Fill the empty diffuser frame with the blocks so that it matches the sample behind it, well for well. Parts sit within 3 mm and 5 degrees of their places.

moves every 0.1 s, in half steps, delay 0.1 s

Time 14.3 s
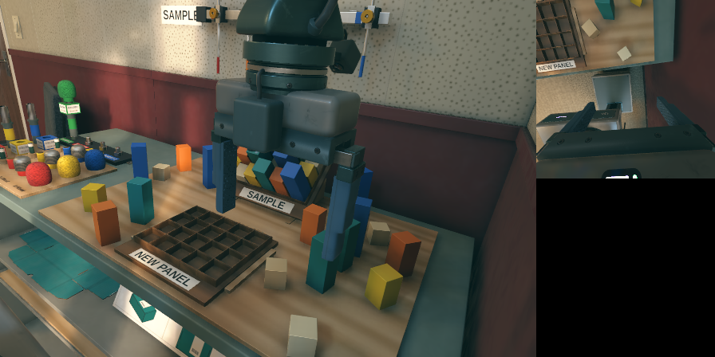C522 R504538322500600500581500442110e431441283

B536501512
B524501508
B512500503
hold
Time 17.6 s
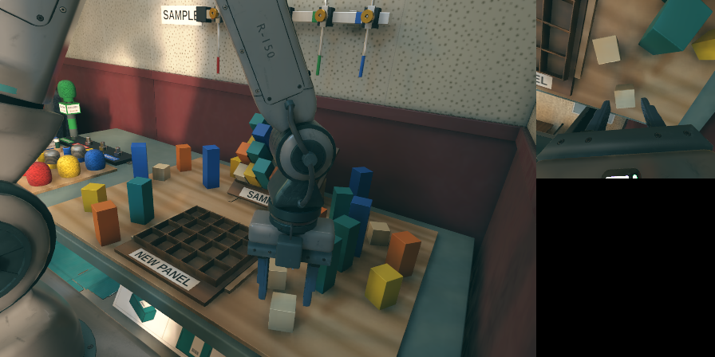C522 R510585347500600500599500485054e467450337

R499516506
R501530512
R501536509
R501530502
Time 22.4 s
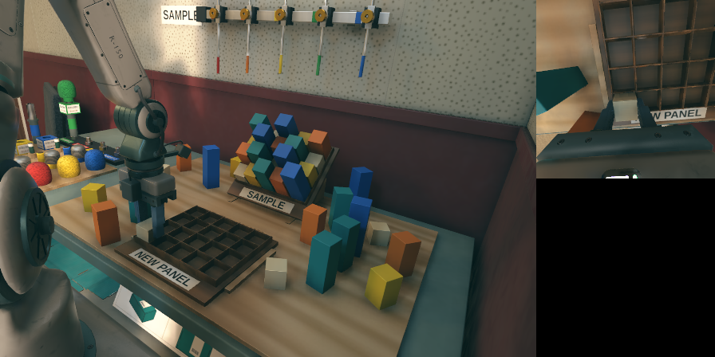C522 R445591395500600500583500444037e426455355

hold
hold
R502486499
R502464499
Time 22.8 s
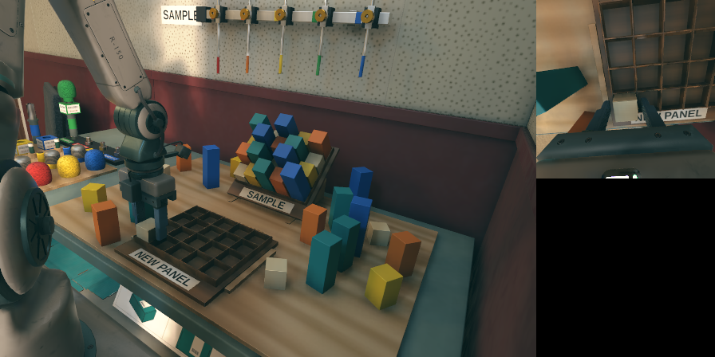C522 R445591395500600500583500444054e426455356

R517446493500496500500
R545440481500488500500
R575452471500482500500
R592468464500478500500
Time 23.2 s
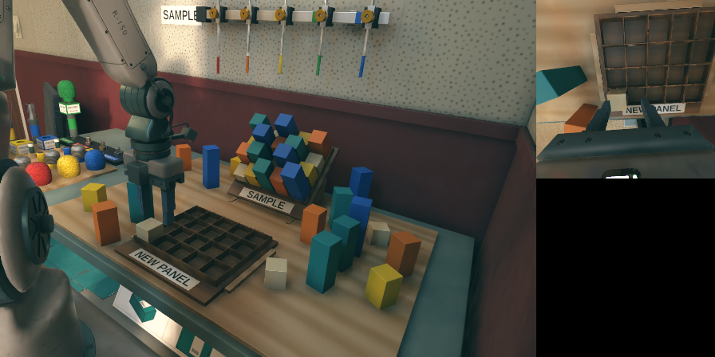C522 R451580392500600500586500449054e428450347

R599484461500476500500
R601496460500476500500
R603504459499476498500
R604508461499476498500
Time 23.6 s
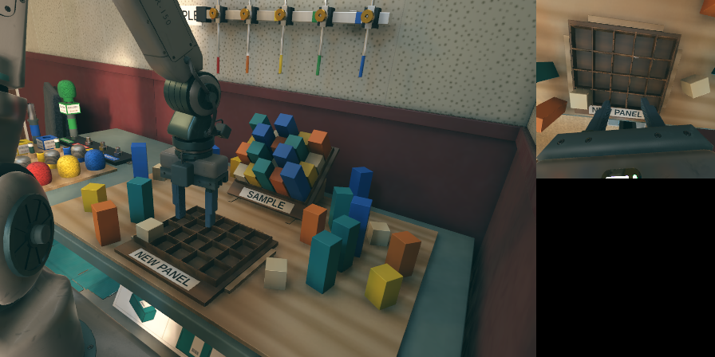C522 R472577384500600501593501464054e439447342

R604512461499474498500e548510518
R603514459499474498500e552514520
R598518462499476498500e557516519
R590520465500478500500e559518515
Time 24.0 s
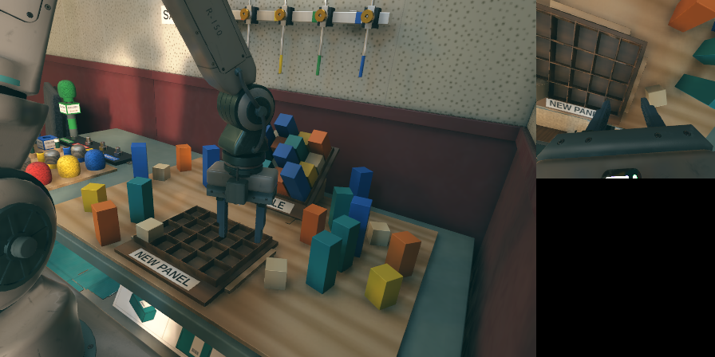C522 R494580376500600500598500482054e450449345

R573522472500482500500
R547524480500488500500
R525520490
R511512495499498498500
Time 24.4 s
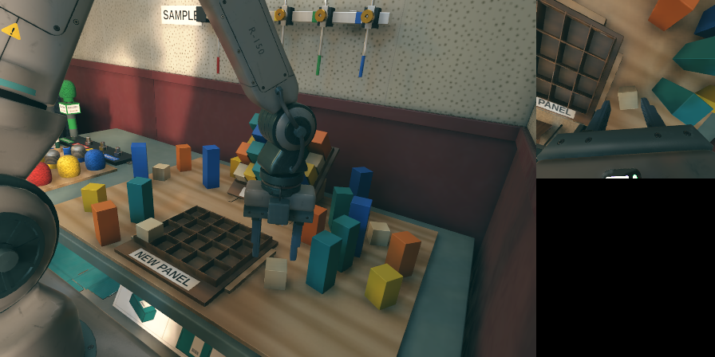C522 R508584371499600500600501493054e462453348

R503504501
hold
hold
hold
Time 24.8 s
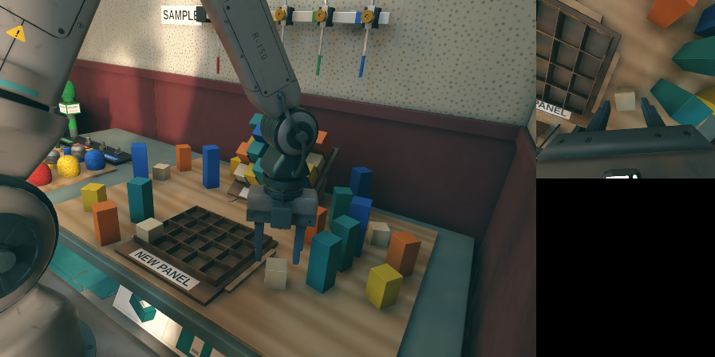C522 R508585371500600500600500494054e463454349

R498514501
R498526501
R498532501
R500526500
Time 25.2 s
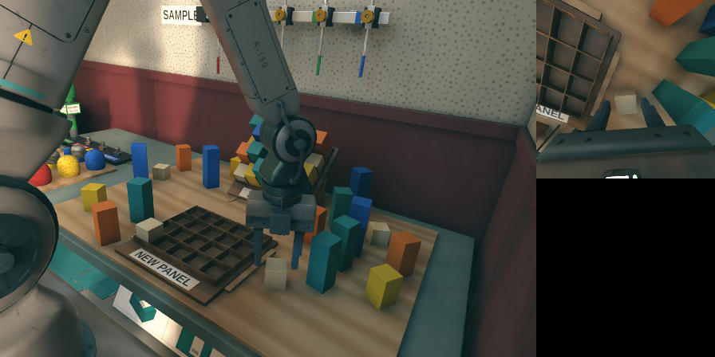C522 R508589371500600500600500493054e465455351

R500518500
hold
hold
R498500501500500500468
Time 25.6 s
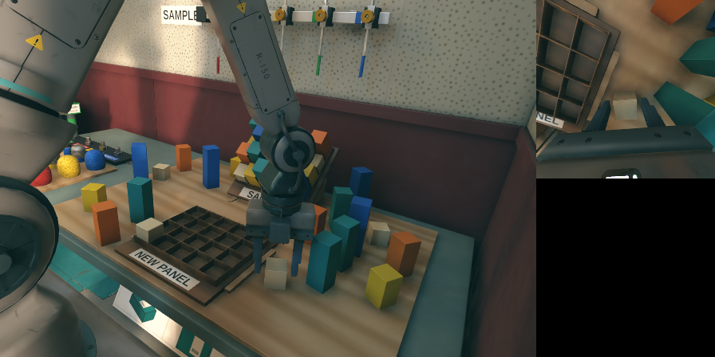C522 R508592371500600500600500494054e467457353

hold
R500500500
hold
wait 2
R494476502500502500500
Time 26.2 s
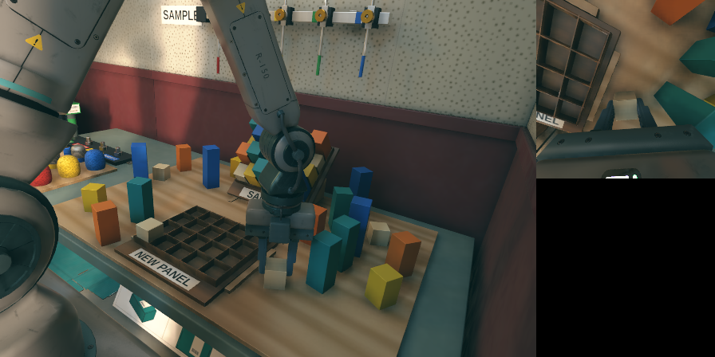C522 R508592371500600500600500494037e467457353

R484454508500506500500
R455446523502516499500
R428452540500528500500
R410462549500534500500
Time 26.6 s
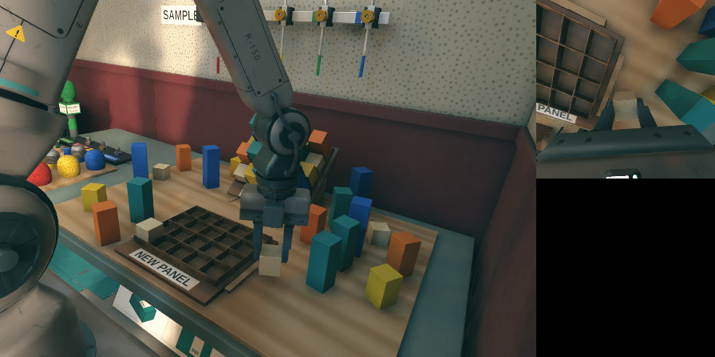C522 R504585373500600500599500488037e460453349

R405474553500536500500
R404486554501538502500
R406494554501538502500e438500508
R418500546501534502500
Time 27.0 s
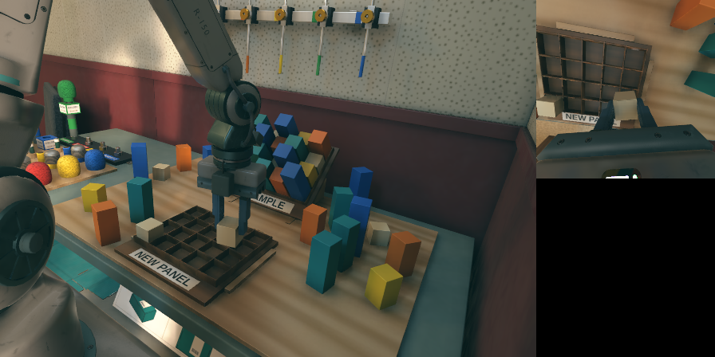C522 R484579384501600500593499463037e445450347

R433508536501526502500
R460518523501516502500
R482526510500508500500
R495522503
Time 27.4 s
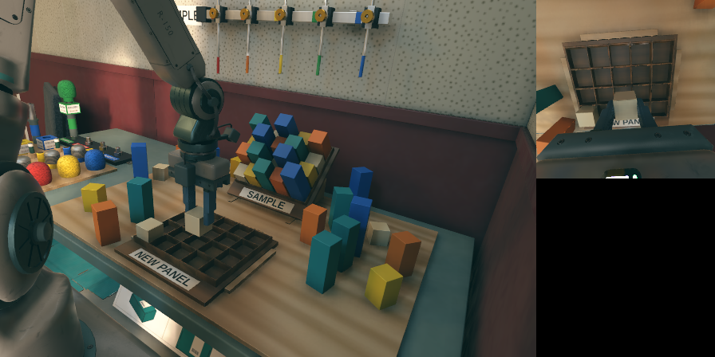C522 R470580392500600500584500446037e436451350

R500510500
R500504500
hold
R500500500
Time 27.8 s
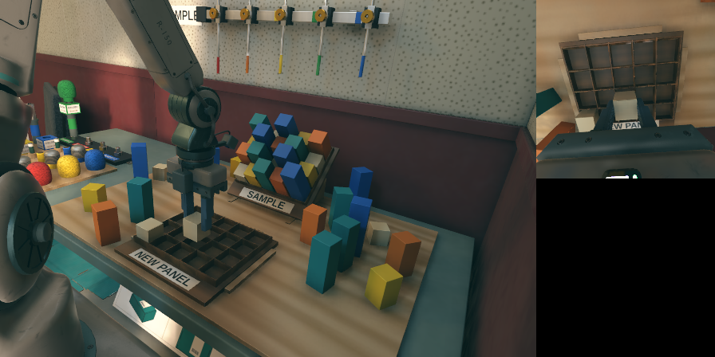C522 R469583392500600500583500444037e436453353

hold
hold
hold
R500514500
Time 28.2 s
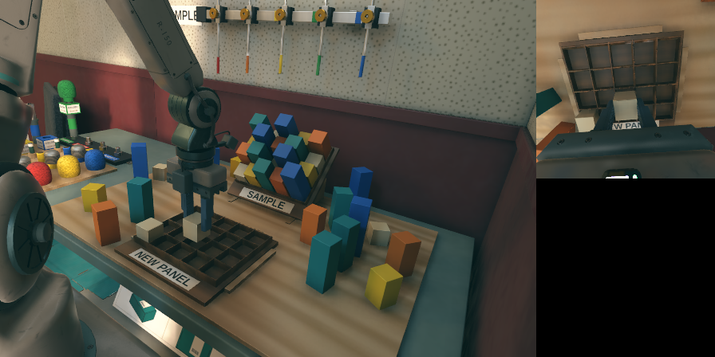C522 R469583392500600500583500444037e436453353

R502528499
R502532499
R499526498
R499516498
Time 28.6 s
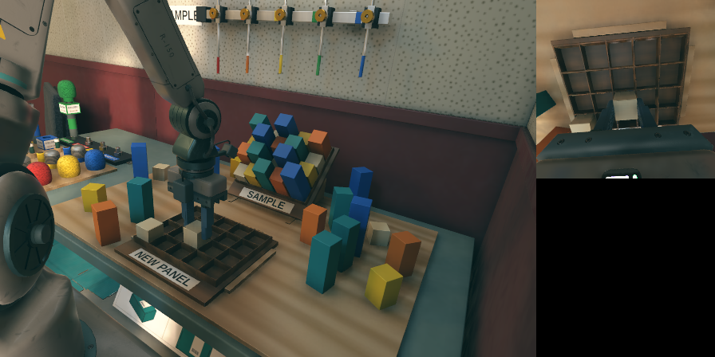C522 R470589392500600500583500444037e438455356

R500506500
hold
hold
R500500500500500500517
hold
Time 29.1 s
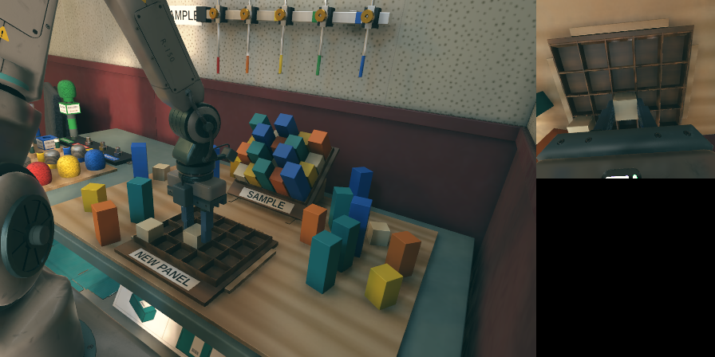C522 R469590392500600500583500444037e438456358

hold
hold
R503488501
R504468499
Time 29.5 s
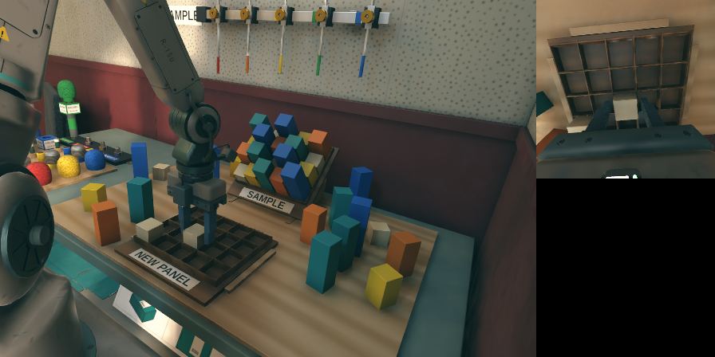C522 R469590392500600500583500444054e438456358

R521450503500498500500
R550444509500492500500
R581448515500490500500
R599454517500488500500
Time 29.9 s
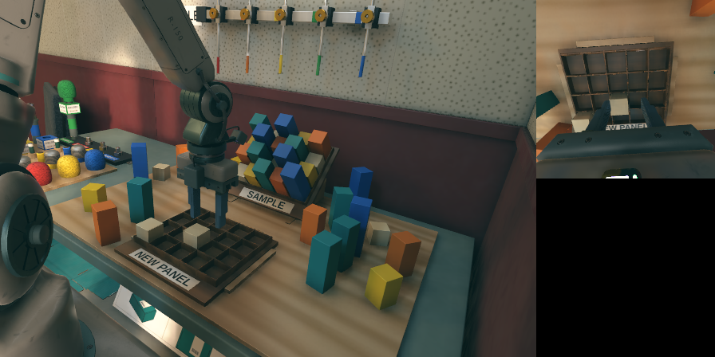C522 R477580393500600500585500447054e439452352

R606458517500486500500
R609464518500484500500e541514521
R609470518500484500500
R610472519499484498500
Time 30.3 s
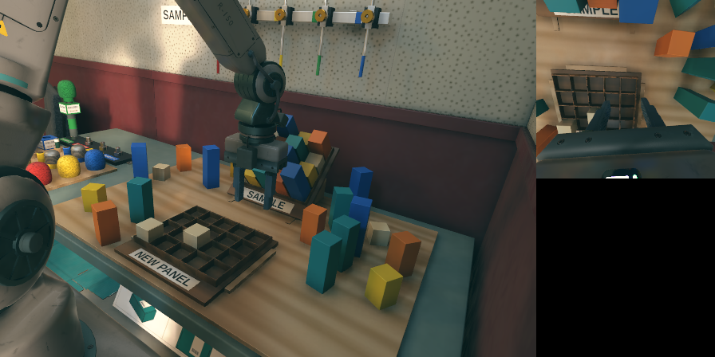C522 R499571397500600500590500457054e447454354

R612474518499484498500
R612478518500484500500
R610480519500484500500
R613482520502484499500
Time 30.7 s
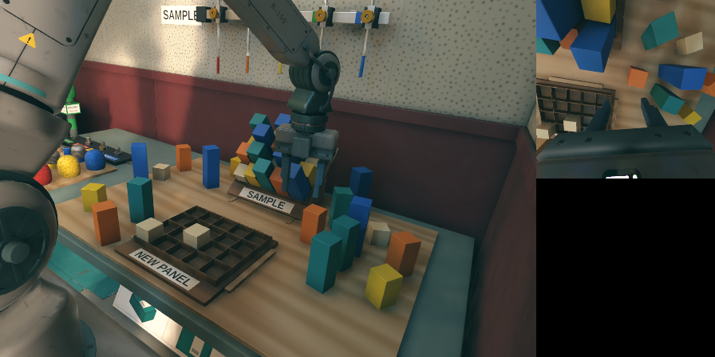C522 R523566401500600500595500468054e459459359

R613486520502484499500
R613492520500486500500
R611498521499484498500
R613506520501484497500
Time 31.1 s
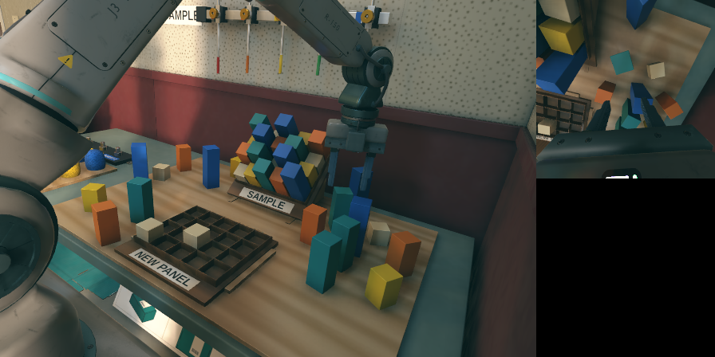C522 R547564406499600500598501479054e474469364

R602520518502486499500e576576519
R582536514500490500500
R554556512500492500500
R525574505
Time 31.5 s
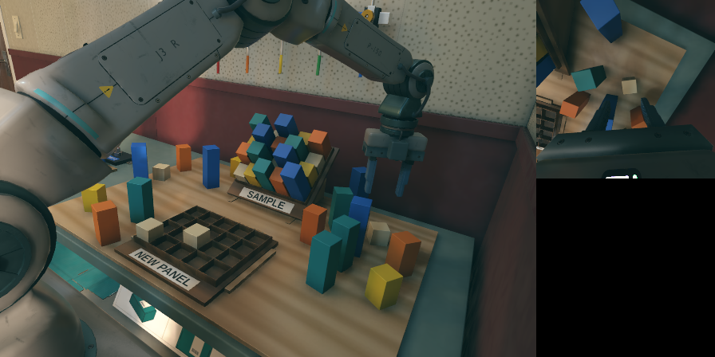C522 R566569409499600499599501488054e491485368

R506576501
R498562501
R500540500
R500520500
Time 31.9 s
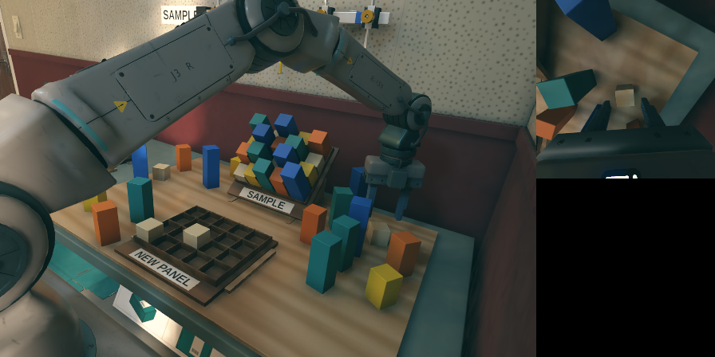C522 R568584410499600500599501489054e495493370

hold
hold
hold
hold
R498514501500498500500
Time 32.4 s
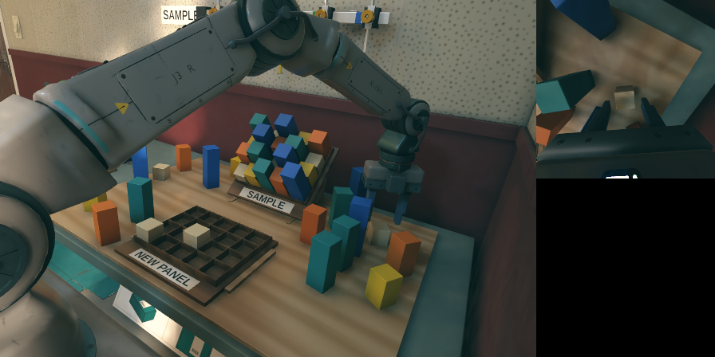C522 R568585410500600500599500489054e496494371

R498530504
R498536504500498500500
R498530501
R499520498
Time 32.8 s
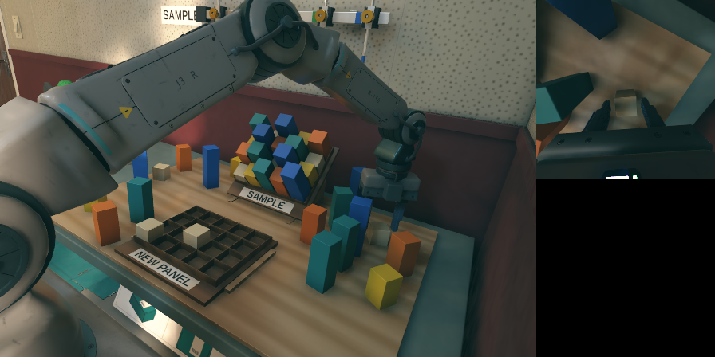C522 R567591410500600500600500490054e496496371

hold
R502502499
R500500500500500500468
R500500500
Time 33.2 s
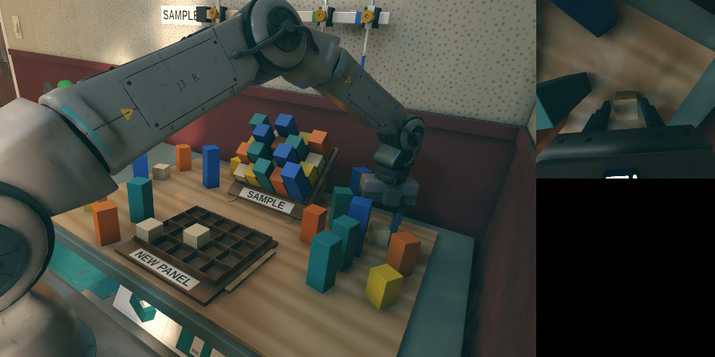C522 R567593410500600500600500490054e497497372

hold
hold
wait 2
R500476500
R500450500
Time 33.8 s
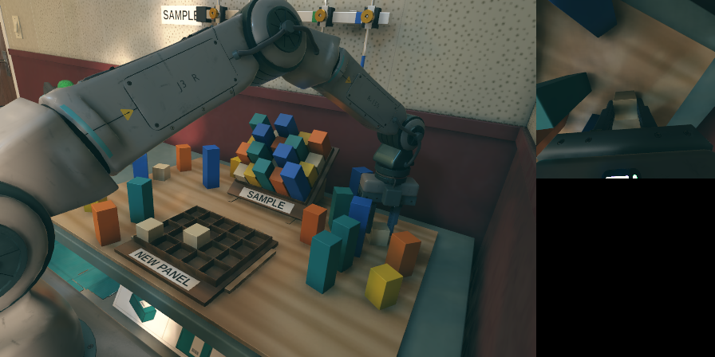C522 R567591410500600500600500490037e497497372

R500420500
R499406498
R499398498e480462489
R496400498
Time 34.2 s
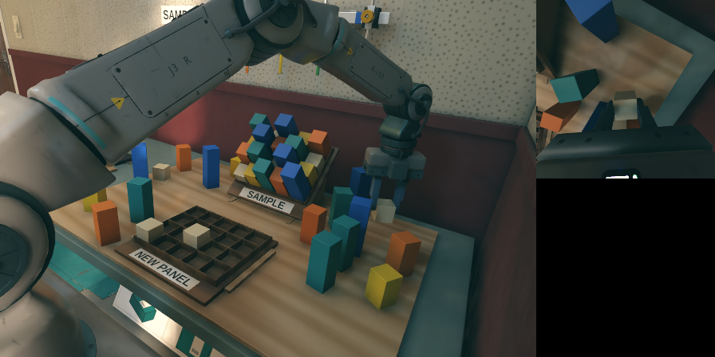C522 R567575410500600500600500490037e495490369

R478416496500504500500
R455434487500508500500
R428456479500514500500
R407474474500518500500
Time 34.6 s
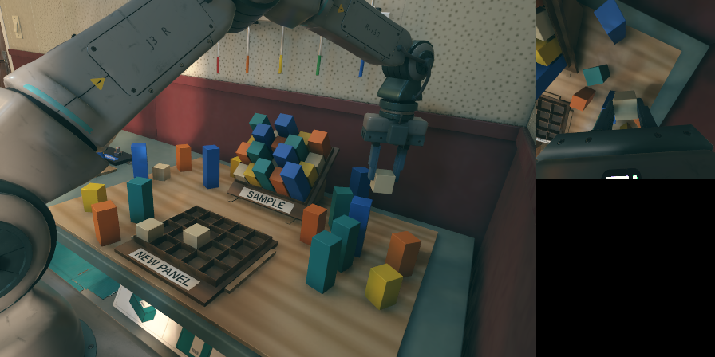C522 R561559408500600500599500486037e488480367

R398492471500520500500
R398502471498520501500
R398510471498520501500
R399516472498520501500
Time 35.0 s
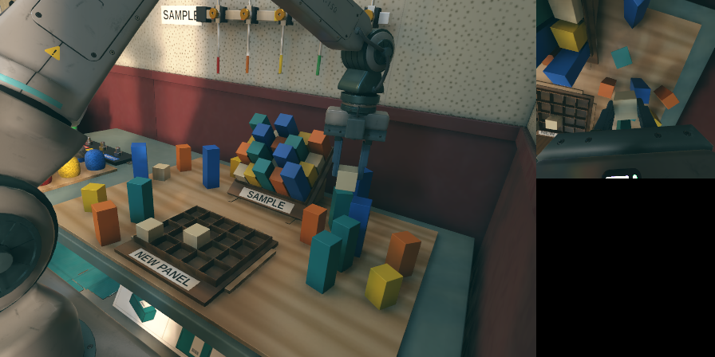C522 R540557402500600500596500472037e471465361

R399520472500518500500
R399526472501518502500e439468474
R402532473501518502500
R404536473498518501500
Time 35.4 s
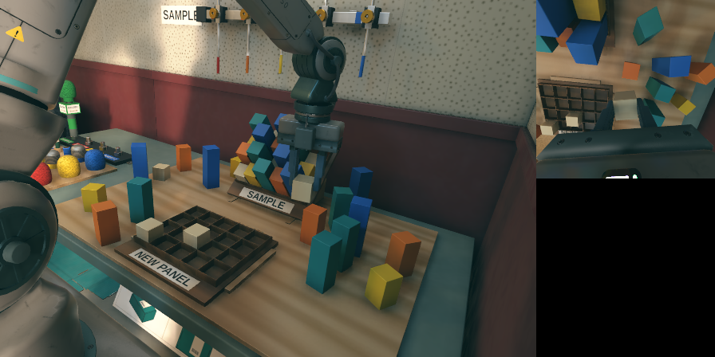C522 R518562396500600501591500459037e458456355

R407544474498518501500
R413552475500518500500
R429558481500514500500
R447562486501510502500
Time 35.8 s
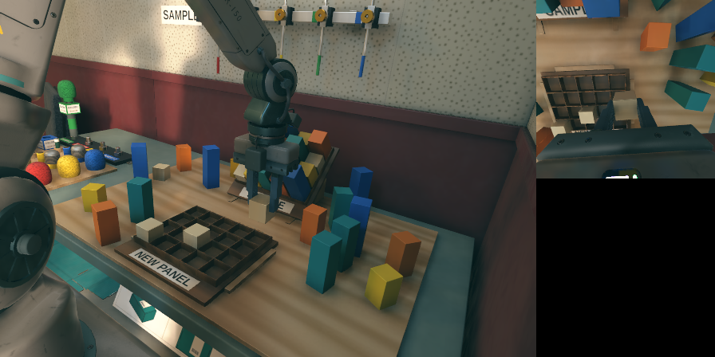C522 R499572391501600500585499447037e449452351

R471556493
R489542498500502500500
R500524500
R500512500
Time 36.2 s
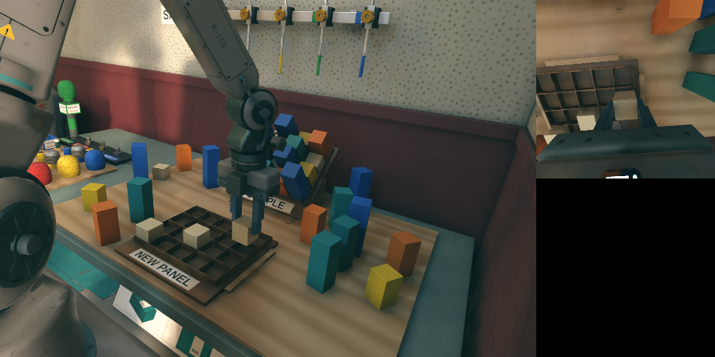C522 R493583389500600500583500444037e449455355

R500504500
hold
hold
R500514500
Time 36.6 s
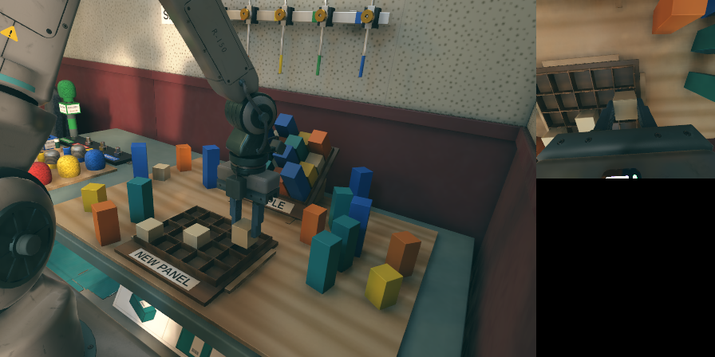C522 R493584389500600500583500444037e449456357

R500528500
R500532500
R500526500
R499516498
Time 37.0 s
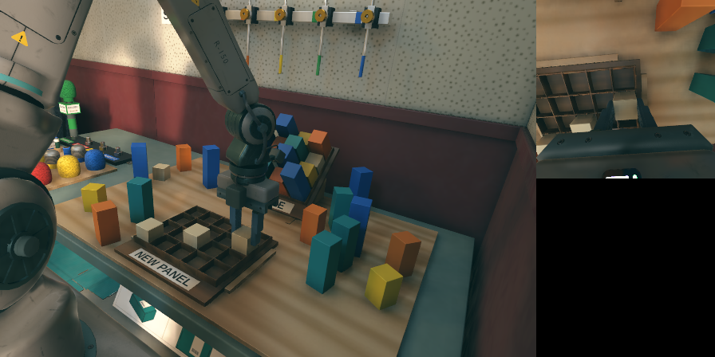C522 R493589389500600500583500444037e451458359

hold
hold
R500502500500500500517
hold
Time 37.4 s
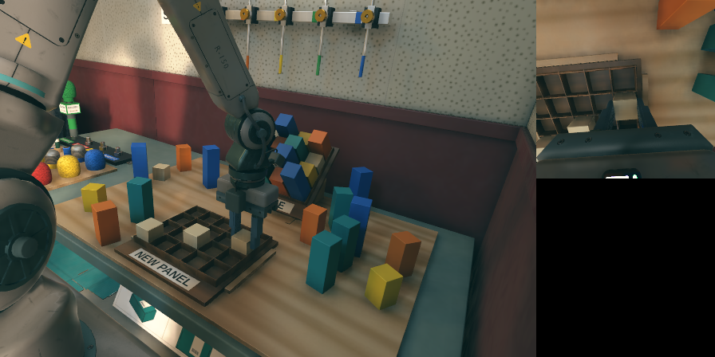C522 R493590389500600500583500444048e452459360

hold
hold
R500486500
R499464503
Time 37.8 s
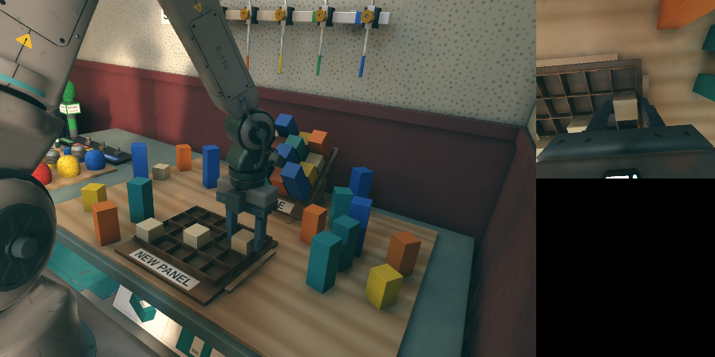C522 R493590389500600500583500445054e452459361

R491450518
R478448546500496500500
R466454574500492500500e458500507
R457466590500490500500
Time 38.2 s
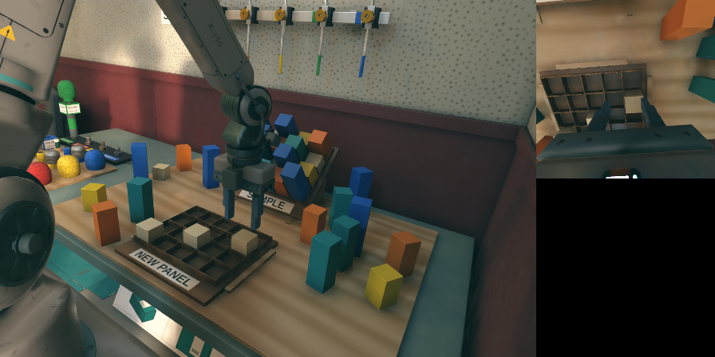C522 R490580396500600500584500446054e447455357

R452478596500490500500
R451486599500490500500
R448492598500490500500
R446494598500490500500
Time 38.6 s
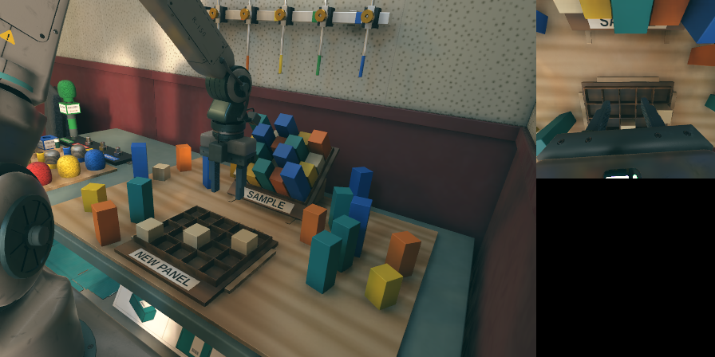C522 R480576416500600500588500452054e440459362

R442496595500490500500
R441500594500490500500
R437502592501490502500e470542542
R436504590501490502500
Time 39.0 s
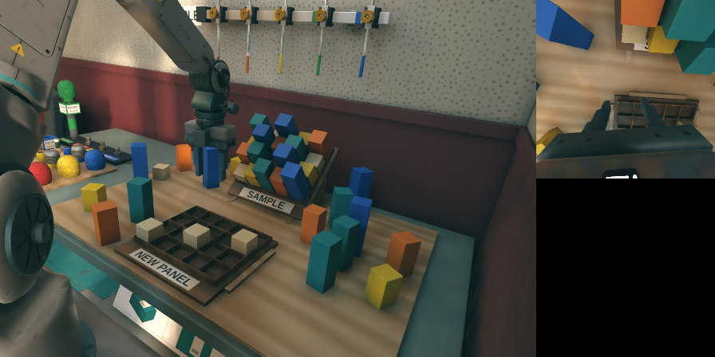C522 R468575436500600499591499459054e434466371

R432504588502490499500
R428506586502490499500
R425508582500490500500
R426510580501490502500
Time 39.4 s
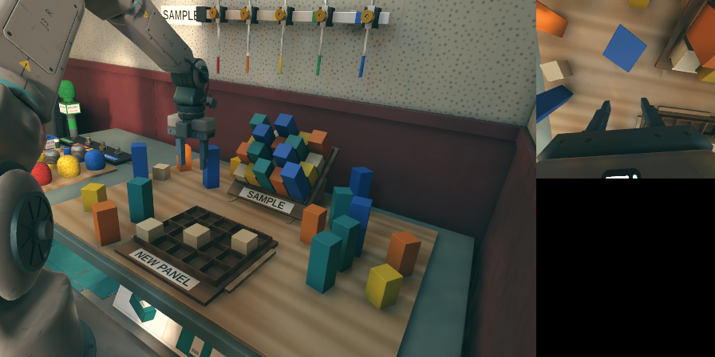C522 R453576455500600500594499466054e428476379

R423512579503490501500
R419514577502490499500
R421518573500490500500
R429522566501492502500
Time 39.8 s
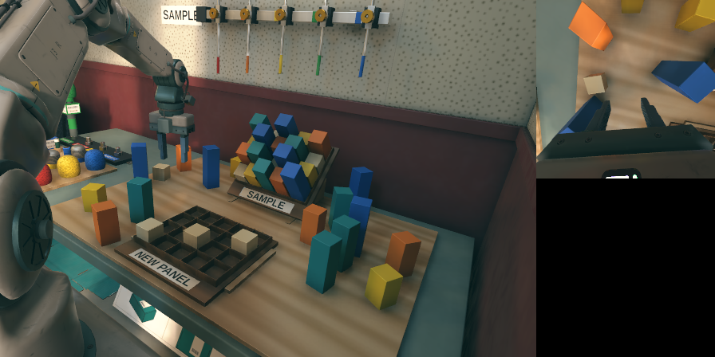C522 R436579471501600499596499473054e424489388

R446522552501494502500
R463524535
R480522521502496499500
R491514508
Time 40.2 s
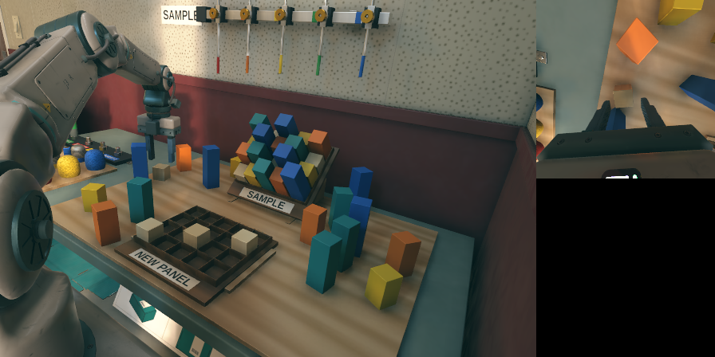C522 R426584481500600499597500476054e423505395

hold
R502500499
hold
hold
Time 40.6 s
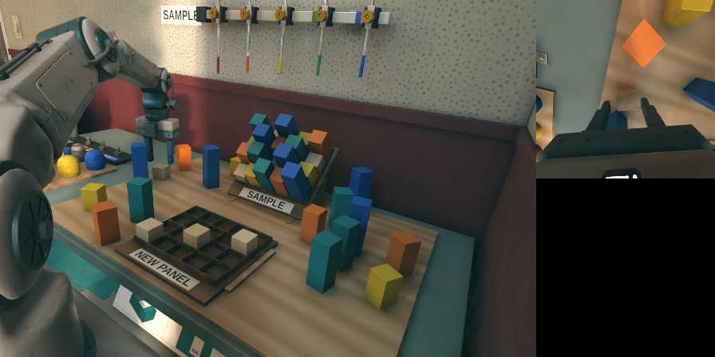C522 R425585481501600500597499477054e422507395

hold
R502514499
R504526499
R504532499
R503528501
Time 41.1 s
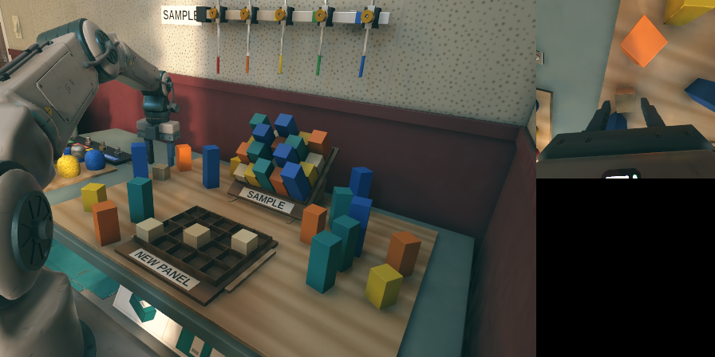C522 R425588481501600500597499477054e422508396

R500518500
R500508500
hold
R499500498500500500468
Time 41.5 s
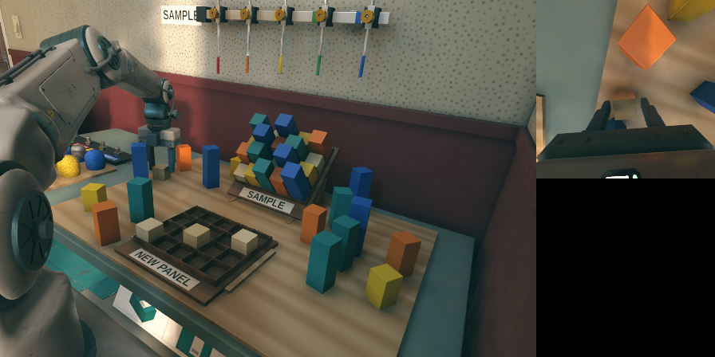C522 R426592481501600500597499477054e422510396

R500500500e494502499
Re496504501
hold
hold
